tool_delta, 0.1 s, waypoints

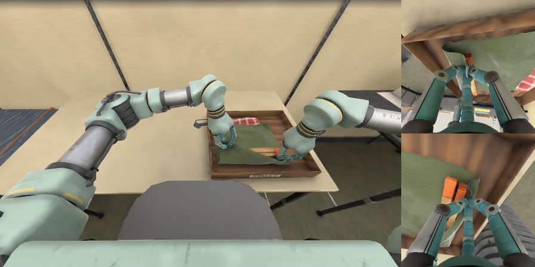R 327 464 272, 0 100 0, -18 0 -98, 2, tips 0 -9 149, 7 5 149, -8 6 148. L 104 456 327, 31 94 -16, -32 27 91, 3, tips 0 5 148, 9 -8 148, -9 -8 149. Base. Head 0 50. Camera 533, 0 77 64, 100 0 0

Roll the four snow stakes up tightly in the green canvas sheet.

R501500500500500499498t500509495i490493494m510493495 L500500500501501499497t500490495i492508495m510510493 B500500500 E497499
